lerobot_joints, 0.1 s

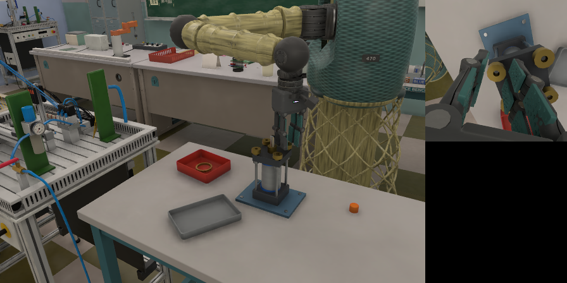R joints 94 58 86 111 -88 -89 -161, 696 -283 188, -1 0 -100, 55 -84 -1, 30. Torso joints 667. Base. Camera 1600 -281 607, -88 -21 -43, -21 98 -5
{"j1.pos": 93.8, "j2.pos": 57.8, "j3.pos": 85.7, "j4.pos": 110.5, "j5.pos": -88.0, "j6.pos": -88.6, "j7.pos": -160.6, "grip.pos": 27, "t1.pos": 666.8, "forward.pos": 0.0, "left.pos": 0.0, "turn_left.pos": 0.0}

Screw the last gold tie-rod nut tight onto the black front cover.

{"j1.pos": 92.5, "j2.pos": 58.0, "j3.pos": 86.1, "j4.pos": 110.7, "j5.pos": -89.0, "j6.pos": -87.6, "j7.pos": -163.5, "grip.pos": 9, "t1.pos": 672.2, "forward.pos": 0.0, "left.pos": 0.0, "turn_left.pos": 0.0}
